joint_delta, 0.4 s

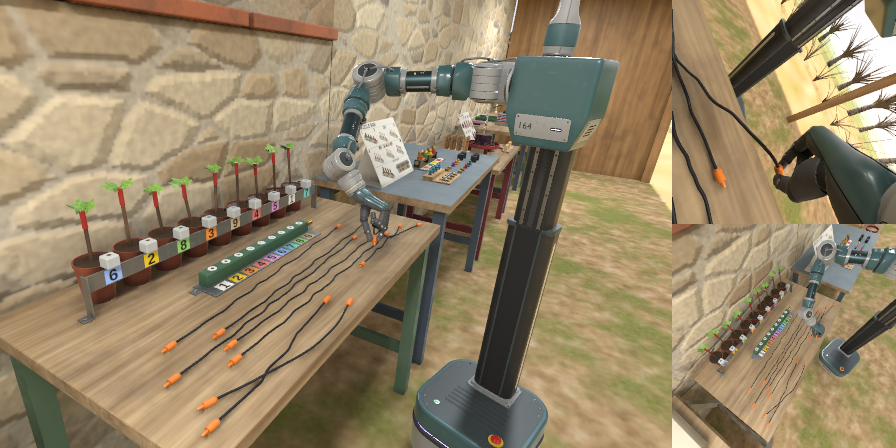R joints 87 65 -127 93 -43 57 39, 399 -255 113, 21 22 -95, -69 73 2, 0, tips 14 37 124, 16 59 126, 6 44 67, -10 40 59, -21 40 53. Torso joints 829. Base. Camera 1223 388 558, -67 -64 -37, -71 70 6

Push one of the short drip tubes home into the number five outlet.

R551374522437347777658500t502518493i503482493m500500497r500500498l500502498 T497 B500500500
